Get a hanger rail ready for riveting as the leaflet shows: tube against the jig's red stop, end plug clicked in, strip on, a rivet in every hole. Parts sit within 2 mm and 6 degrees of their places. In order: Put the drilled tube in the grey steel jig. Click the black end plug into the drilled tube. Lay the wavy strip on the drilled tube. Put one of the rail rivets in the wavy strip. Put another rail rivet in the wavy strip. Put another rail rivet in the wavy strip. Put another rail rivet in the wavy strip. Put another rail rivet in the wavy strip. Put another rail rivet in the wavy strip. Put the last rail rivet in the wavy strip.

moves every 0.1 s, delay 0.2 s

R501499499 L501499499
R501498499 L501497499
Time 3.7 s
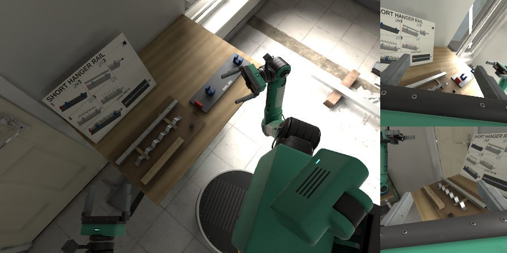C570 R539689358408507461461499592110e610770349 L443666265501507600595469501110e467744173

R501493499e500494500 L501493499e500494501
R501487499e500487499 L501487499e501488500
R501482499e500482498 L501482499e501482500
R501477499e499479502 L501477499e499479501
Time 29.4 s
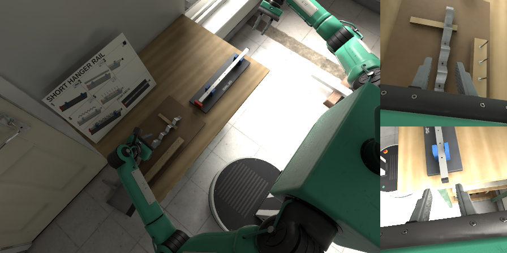C570 R588722460455571446423500564041e661683409 L463737322545572553576500435040e489710215

L501514499
L500508499
hold
hold
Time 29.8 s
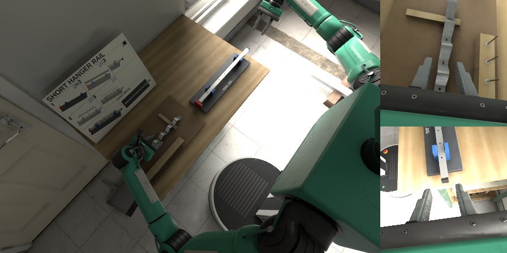C570 R588722460455571446423500564041e661683409 L464744323545572553577500436040e491712216

L500499498500500500460
hold
hold
L500499499
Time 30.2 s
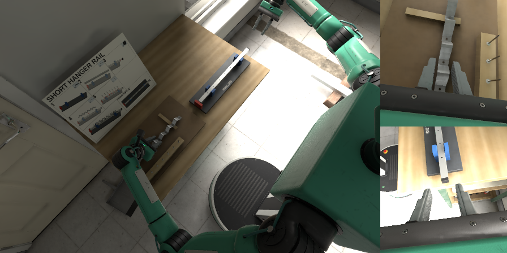C570 R588722460455571446423500564041e661683409 L464744323545572553576500436018e491712216

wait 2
L500486499
L501472500
L506461506e494495507
L514459515
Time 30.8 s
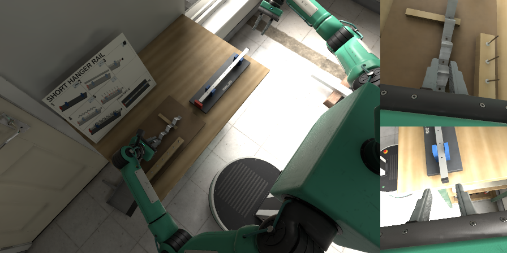C570 R588722460455571446423500564041e661683409 L464742323545572553576500436018e491712216

L524471527
L531484536
L535494540
L536497541e510508534
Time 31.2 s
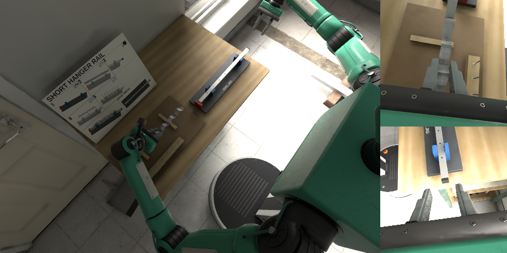C570 R588722460455571446423500564041e661683409 L470727330544572553576500436018e488710221

L536499541e513509536
L536499540
L536499540
L535498540
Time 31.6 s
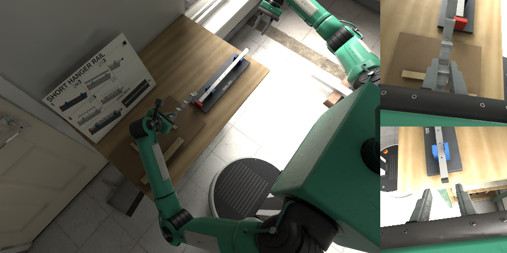C570 R588722460455571446423500564041e661683409 L485726348545572553576500435018e492713235

L535498540e514502537
L536499540e517501538
L536498540e517499537
L535499539
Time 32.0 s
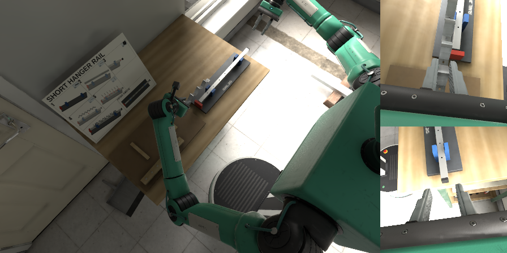C570 R588722460455571446423500564041e661683409 L501726366545572552576499435018e497714250

L535499540
L535498540
L535498539501499500500e521492537
L535499540e524491538
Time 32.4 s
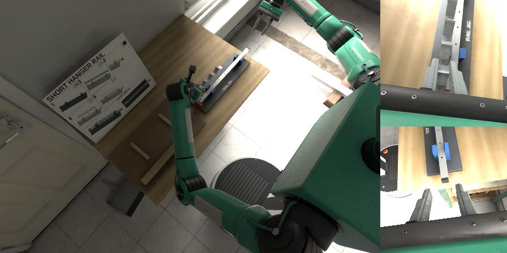C570 R588722460455571446423500564041e661683409 L516725385545572552576499435018e504713267

L534501538e523489536
L533504536e522487535
L525506529e519488527
L517507519e514491519
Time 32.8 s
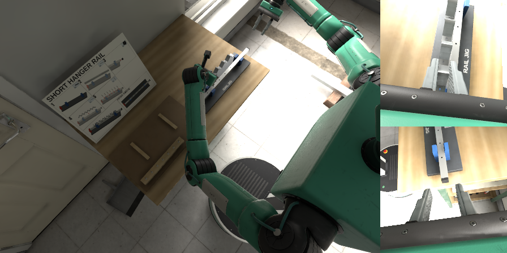C570 R588722460455571446423500564041e661683409 L531726402545572553577499436018e513709282

L508504508e508495510
L502500501e503498505
hold
hold
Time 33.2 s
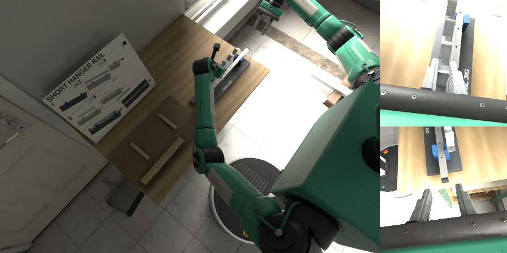C570 R588722460455571446423500564041e661683409 L540729412544572553577500436018e519705290

hold
hold
L506501493
L512504489500501500500
L513506488
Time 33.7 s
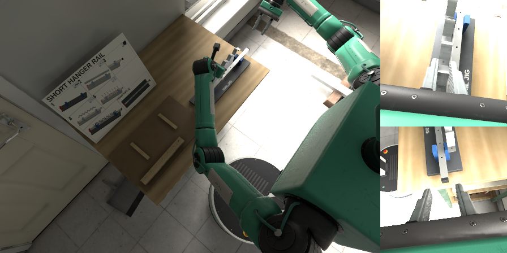C570 R588722460455571446423500564041e661683409 L540729412544572553577500436018e519705291

L510507490
L506508494
L502508497
L501505498
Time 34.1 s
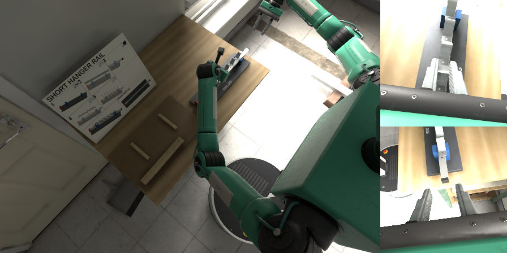C570 R588722460455571446423500564041e661683409 L544732408545572553576500436018e520709287

hold
hold
L500501499
L500504499
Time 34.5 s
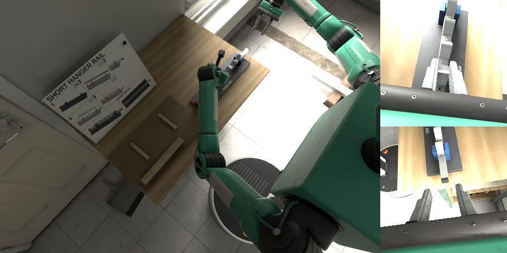C570 R588722460455571446423500564041e661683409 L545734408545572553576500435018e521710286

L500503498
hold
hold
hold
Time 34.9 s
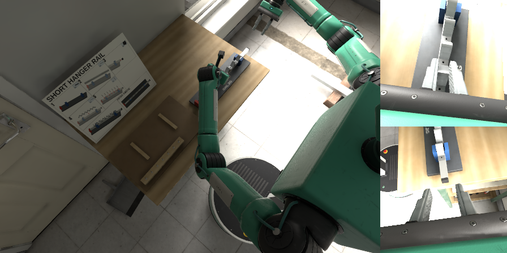C570 R588722460455571446423500564041e661683409 L545735408545572553576500435018e521710286

L500499499500500500522
hold
hold
hold
R496499493500500500480 L499492498
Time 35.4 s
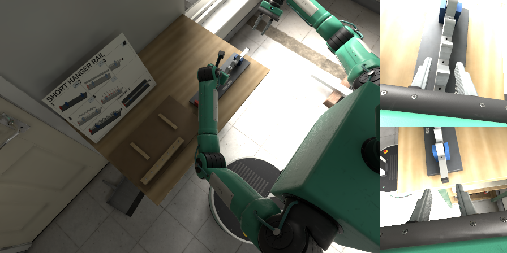C570 R588722460455571446423500564041e661683409 L545736408545572553576500435040e521710286

R489499483500501500500 L497480496
R482499471500502500500 L494468490501499500500e493497499
R476499462500502500500 L490460483e489499495
R472499457500502500500 L485464473500498500500e485503486
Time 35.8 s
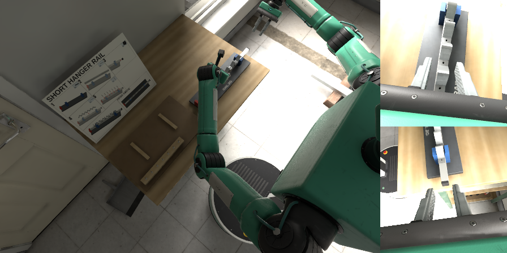C570 R586722457454571446424500565021e662684408 L544732407545572553576500435040e520709286

R469499455500503500500 L479475463500495500500e483509474
R469498456500503500500 L475487456500494500500e484514465
R470499455500502500500 L474492453501494500500
R470499455500502500500 L474495452501494499500
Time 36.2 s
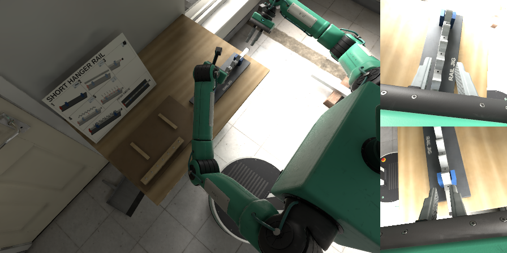C570 R574722440453571448426501567021e667689404 L538718397542572555579500439040e514712279

R470499456500503500500 L474496452500494499500
R470499456500503501500 L474496452500494500500e490510458
R470499456500502501500 L474495453500493500500e493509458
R470499456500502500500 L473495452500493499500e493507457
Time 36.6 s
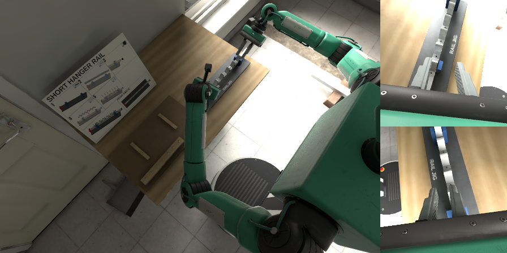C570 R560723421451572450429501570021e666694401 L526715376537571560585501447040e507718260

R470499456500503500500 L473496452500494499500
R469499456500503500500 L473496452500494500500
R470499457501502500500e477517492 L474495453501493500500
R470499456501502500500 L473496453501493500500
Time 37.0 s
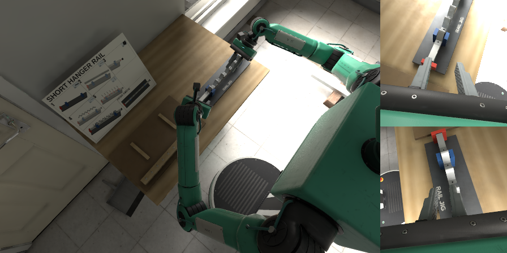C570 R547723402449572452431501573021e661700398 L515713356531571564590501456040e504721240

R470499456500503500500 L474496453500494499500e499497454
R470499456 L474495452500494500500e500495454
R470499456500502500500 L474495452500494500500e501492452
R470499456500503500500 L474496453500494500500e502490452
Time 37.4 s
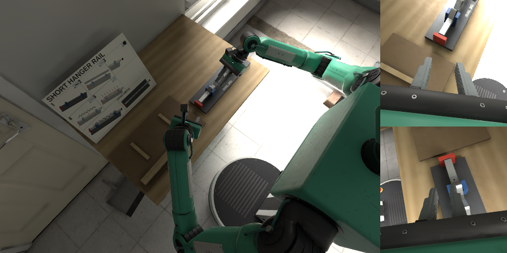C570 R533723384448572454434500575021e651707394 L503711336524570567594501465040e502720219

R470499456501503500500 L474495453501493500500e504488452
R470500456500502500500 L474495452501493500500e506486452
R470499457500502500500 L474495453500494500500e508484454
R471500457500503500500 L474496454500494500500e510482456
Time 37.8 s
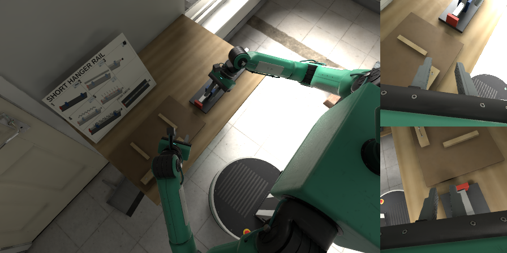C570 R520723365447572456437500578021e637714389 L492709315517569570597501475040e503716198

R471499457501503500500 L474496453500493500500e513482458
R471501458 L475495453500493500500e515483461
R470504458500502501500 L474495453500493500500e517484465
R471509460500502501500 L474495454501493500500e519487470
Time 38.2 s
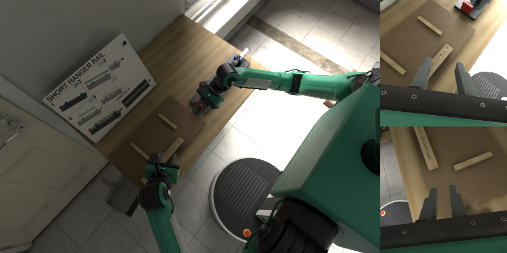C570 R506724346445573459440500580021e621718380 L480708295511569572599501484040e508708178

R473516463500502500500 L475495454501494500500e520490475
R478518469 L475496454500494500500e520493481
R485517478 L476496455500493500500e518494486
R491512488 L479496461500494500500e515497489
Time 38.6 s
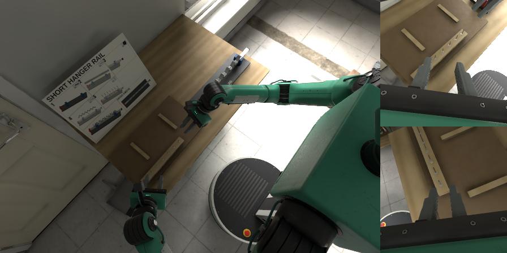C570 R493728328444573460442500581021e608722369 L468706274504568573600501494040e517702163

R497505496 L484497470500496500500
L491498482500497500500
L497499493
hold
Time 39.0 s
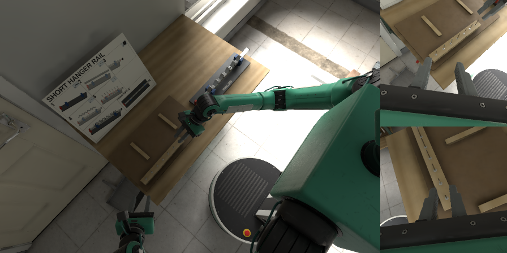C570 R488734321444573460442500582021e604723364 L458704257498568574600500502040e524701158

L501499500
hold
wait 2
R502499501 L503499502
R502499502
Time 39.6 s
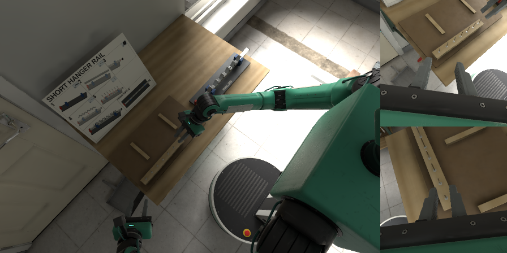C570 R488734322444573460442500582021e604723364 L457704255497568574600500504040e525701158

hold
hold
hold
R500507497
R498514496
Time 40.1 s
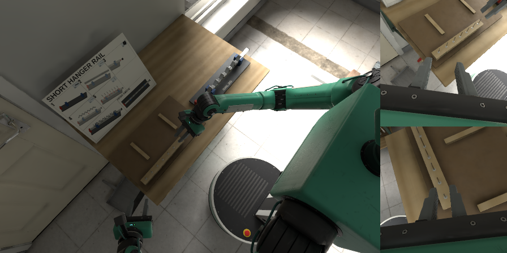C570 R488734322444573460442500582021e604723364 L458704255497568574600500504040e525701158

R499516497
R500513499
R501508500
hold
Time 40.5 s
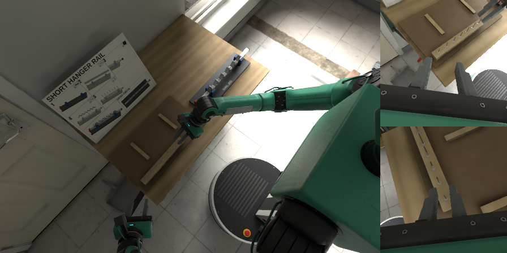C570 R487739321444573460442500582021e605724363 L458704255497568574600500504040e525701158

hold
R502499500500500501480
hold
R501499500
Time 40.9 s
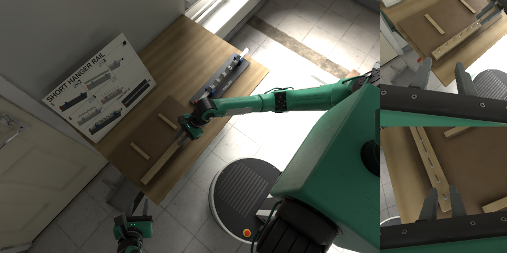C570 R487741321444573460442500582021e605724363 L458704255497568574600500504040e525701158

hold
hold
hold
R501499500500500500500
R501497500
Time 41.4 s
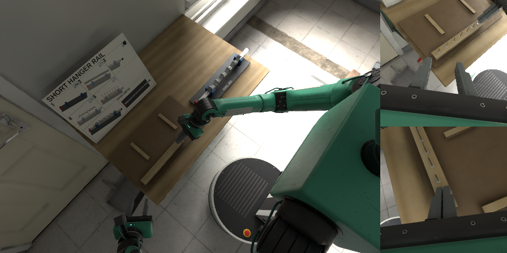C570 R487741321444573460442500582001e606724363 L458704255497568574600500504040e525701158

R501488500
R502476500
R503464502e490494504
R507459508e491493508
R518469521500501500500e506494516
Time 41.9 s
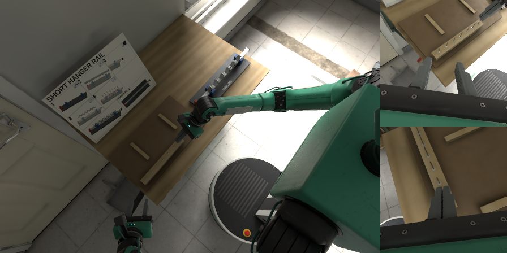C570 R487736321444573460442500582001e604723364 L458704255497568574600500504040e525701158

R529483535500503500500e524497522
R534494542500503500500e535499523 L502499501
R536499543500503500500e538498522
R535499543500503500500e539496521
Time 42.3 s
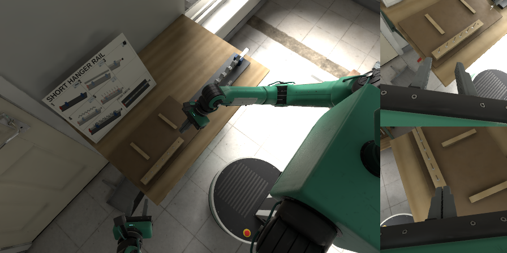C570 R494723329443573462444500583001e608721370 L457704255497568574600500504040e525701158

R534500542500503500500e540494519
R535500544500503500500e541492519
R535500544500503500500e541490518
R535500544500503500500e541488516
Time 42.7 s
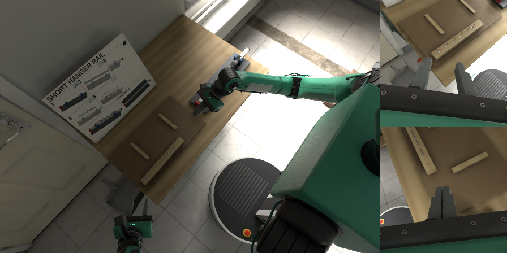C570 R509723348441573465448500585001e625720379 L458704255497568574600500504040e525701158

R535500543500503500500
R535500542500503499500
R535499543500504500500
R534499543500504500500
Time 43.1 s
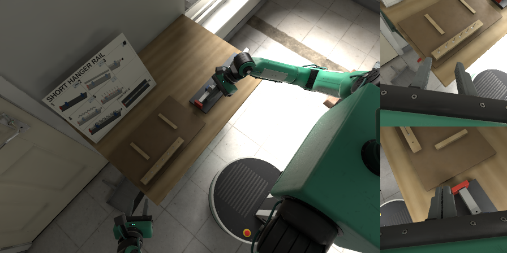C570 R524723367440573467452500588001e644715386 L458704255497568574600500504040e525701158

R535500543500503500500e536483507
R535500544500503500500e535483505
R534500542500503500500e532481504
R534500543500503500500e531479504
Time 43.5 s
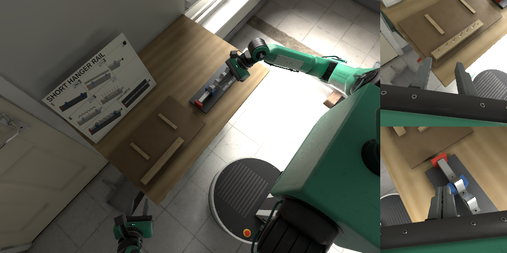C570 R539723387438573471457500590001e662707391 L458704255497568574600500504040e525701158

R535500542500503499500e528480503
R536500543500504499500
R534501543500504500500
R531504543
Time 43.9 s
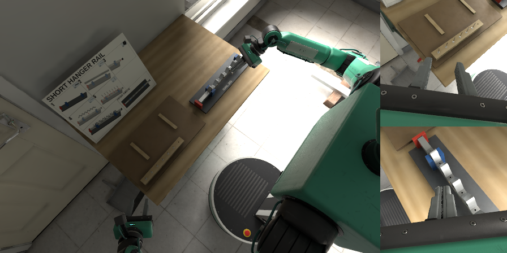C570 R554723405437573473461500592001e676698392 L458704256497568574600500504040e525701158

R528506541500502500500
R521508534e503497500
R513508524
R506505513
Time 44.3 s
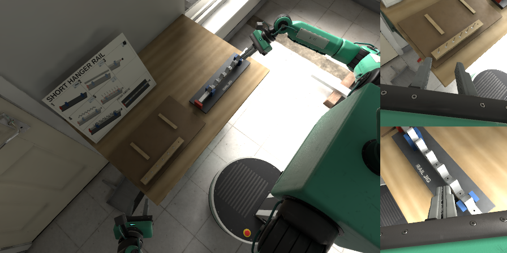C570 R567724424436573476465500594001e684691393 L458704256497568574600500504040e525701158

hold
R501499499
hold
hold
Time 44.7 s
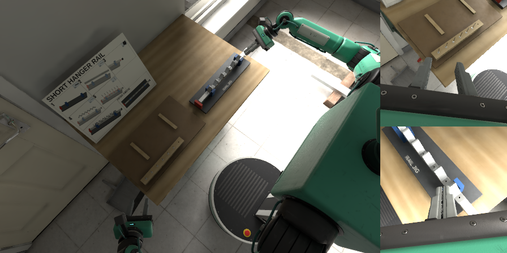C570 R571726431436573476465500594001e684692393 L458704256497568573600500504040e525701158

hold
hold
hold
R500499498
hold
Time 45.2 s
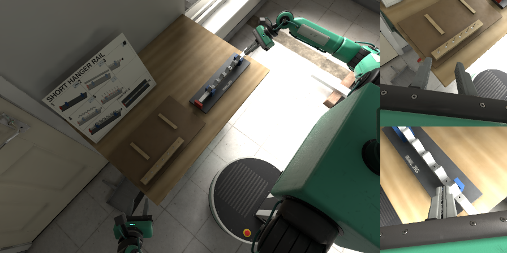C570 R571726431436573476465500594001e684691393 L458704256497568573600500504040e525701158

hold
hold
R496501508
R493503517
R494503516
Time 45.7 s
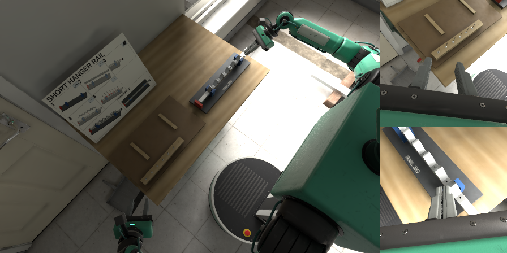C570 R571726431436573476465500594001e684692393 L458704256497568573600500504040e525701158

R496504510
R499505505
R500505501
R501505499
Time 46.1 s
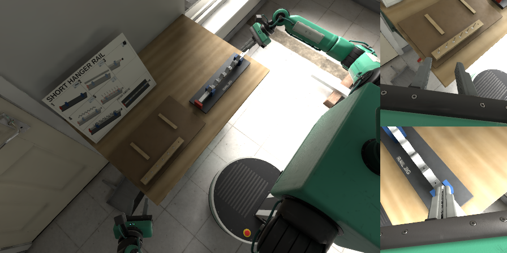C570 R568728437436573476465500594001e678693395 L458704256497568573600500504040e525701158

R501504499
R501504500
R501504500
R500507499
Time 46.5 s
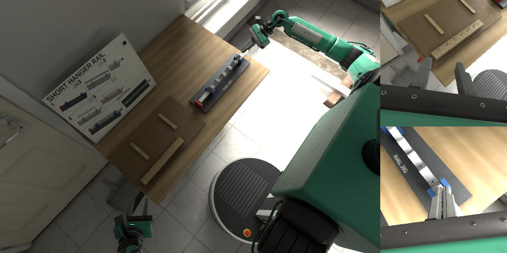C570 R568731437436573476465500594001e678694395 L458704256497568573600500504040e525701158

R500509498
hold
R500501499
hold
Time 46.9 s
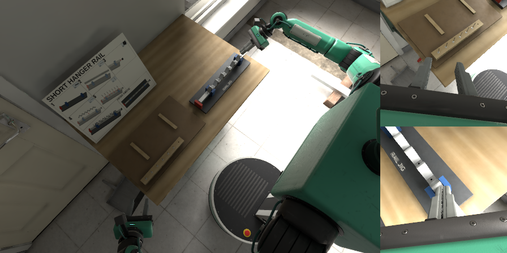C570 R568734438436573476465500594001e677695394 L458704256497568573600500504040e525701158

hold
R500500499500500500513
hold
hold
hold
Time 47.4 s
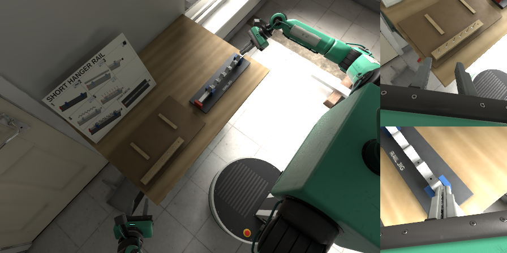C570 R568734437436573476465500594011e677695394 L458704256497568573600500504040e525701158

R501491499
R501478499
R494475489500499500506
R482483472500498500500e495503501
